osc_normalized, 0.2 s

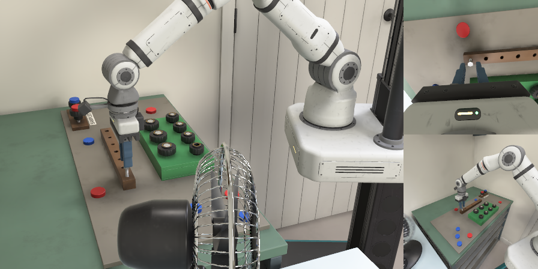R 615 284 88, 1 0 -100, 37 -93 0, 25. Camera 423 1285 658, 1 -89 -45, -100 -1 1

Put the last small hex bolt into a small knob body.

[0.001, 0.001, -0.038, 0.000, 0.000, -0.007, 0.55]
